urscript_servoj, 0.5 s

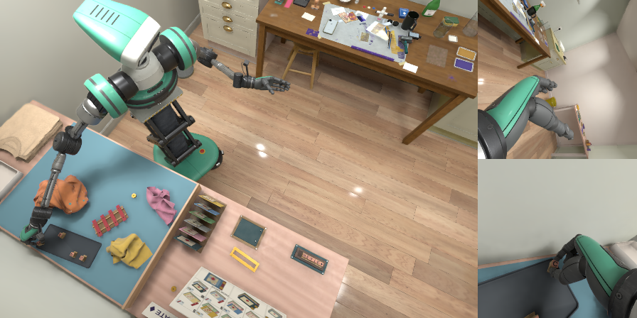R joints -22 54 41 53 15 -47 81, 157 -889 38, 17 -24 -96, -34 -92 18, 5, tips 15 32 124, 16 59 125, 6 44 73, -10 40 64, -21 39 58. L joints -16 36 17 130 153 51 -11, 483 451 329, 98 -2 18, -6 -96 27, 96, tips 15 12 123, 21 -106 124, 4 -106 125, -13 -107 122, -28 -104 102. Torso joints 313. Base. Camera 959 -283 1390, -30 28 -91, 69 72 -1
servoj([-0.3802, 0.9375, 0.7162, 0.9241, 0.2596, -0.8169, 1.4080]) # right
rq_move(242) # right
set_thumb([0.015, 0.032, 0.124]) # right
set_index([0.016, 0.059, 0.125]) # right
set_middle([0.006, 0.044, 0.073]) # right
set_ring([-0.010, 0.040, 0.064]) # right
set_little([-0.021, 0.039, 0.058]) # right
servoj([-0.2750, 0.6229, 0.2890, 2.2734, 2.6637, 0.8939, -0.1917]) # left
rq_move(0) # left
set_thumb([0.015, 0.012, 0.123]) # left
set_index([0.021, -0.106, 0.124]) # left
set_middle([0.004, -0.106, 0.125]) # left
set_ring([-0.013, -0.107, 0.122]) # left
set_little([-0.028, -0.104, 0.102]) # left
set_torso([0.313])
set_base([0.000, 0.000, 0.0000])

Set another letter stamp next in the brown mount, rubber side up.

servoj([-0.4512, 0.9497, 0.7793, 1.0009, 0.2951, -0.8769, 1.3940]) # right
rq_move(255) # right
set_thumb([0.017, 0.049, 0.118]) # right
set_index([0.019, 0.044, 0.119]) # right
set_middle([0.006, 0.044, 0.067]) # right
set_ring([-0.010, 0.040, 0.058]) # right
set_little([-0.021, 0.039, 0.053]) # right
servoj([-0.2753, 0.6207, 0.2863, 2.2703, 2.6592, 0.8912, -0.1896]) # left
set_torso([0.314])
set_base([0.000, 0.000, -0.0001])
